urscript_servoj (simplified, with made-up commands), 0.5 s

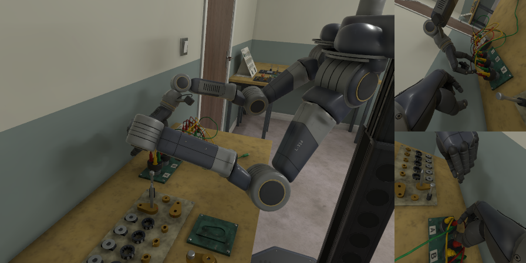R joints -22 58 -15 42 30 -68 -22, 597 141 909, -8 2 -100, 59 80 -3, 9, tips 15 30 124, 16 64 125, 6 43 77, -10 40 66, -21 39 59. L joints 43 41 -25 71 76 -82 -99, 598 274 961, 57 -19 -80, -14 94 -32, 8, tips 15 -30 125, 16 -64 125, 7 -43 74, -10 -40 66, -21 -39 60. Torso joints 603. Base. Camera 212 874 1333, 28 -87 -40, -94 -33 6
right: servoj([-0.3767, 1.0209, -0.2684, 0.7386, 0.5291, -1.1892, -0.3826])
right: rq_move(231)
right: set_thumb([0.015, 0.030, 0.124])
right: set_index([0.016, 0.064, 0.125])
right: set_middle([0.006, 0.043, 0.077])
right: set_ring([-0.010, 0.040, 0.066])
right: set_little([-0.021, 0.039, 0.059])
left: servoj([0.7588, 0.7187, -0.4447, 1.2428, 1.3295, -1.4362, -1.7285])
left: rq_move(233)
left: set_thumb([0.015, -0.030, 0.125])
left: set_index([0.016, -0.064, 0.125])
left: set_middle([0.007, -0.043, 0.074])
left: set_ring([-0.010, -0.040, 0.066])
left: set_little([-0.021, -0.039, 0.060])
set_torso([0.603])
set_base([0.000, 0.000, 0.0000])

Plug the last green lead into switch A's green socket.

right: servoj([-0.3922, 0.9723, -0.3076, 0.9853, 0.2706, -1.3006, 0.0907])
right: set_index([0.015, 0.065, 0.125])
right: set_middle([0.006, 0.043, 0.075])
left: servoj([0.7866, 0.7713, -0.4626, 1.2345, 1.3633, -1.4580, -1.7017])
left: set_index([0.016, -0.063, 0.125])
left: set_middle([0.006, -0.044, 0.074])
set_base([0.000, 0.000, -0.0001])
